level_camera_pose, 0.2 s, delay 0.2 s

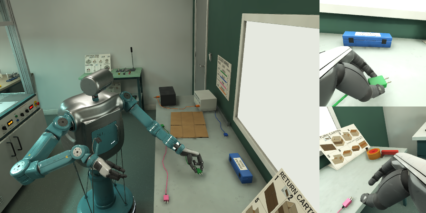R -202 678 828, 78 56 28, 34 0 -94, 12, tips 15 28 124, 15 66 126, 6 43 74. L 174 826 1013, 23 71 -67, -95 0 -33, 8, tips 17 -31 124, 15 -65 125, 7 -44 67. Base. Camera 867, -2 39 92, 100 5 0
R449669457578556528534500406012t500500500i500500500m500500500 L543706503523571433405500467008t500500500i500500500m500500500 B500500500

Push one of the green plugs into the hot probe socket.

R473667463576555533540500408012m500500501 L536694507526571434407501464000t501477491i504523491m500500496
